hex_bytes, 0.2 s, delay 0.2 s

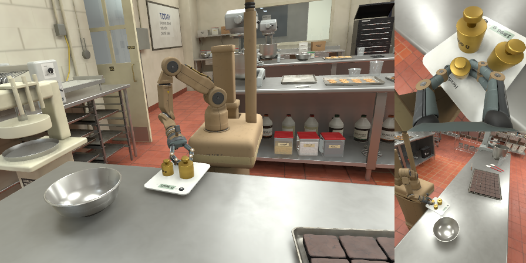R -80 425 898, 33 57 -75, -92 0 -40, 26, tips 0 -20 121, 10 21 123, -10 20 123. Camera 464, -3 33 95, 100 8 0

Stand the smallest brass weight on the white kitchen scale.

800800800800800800B4B8007EB80480081980480081A803
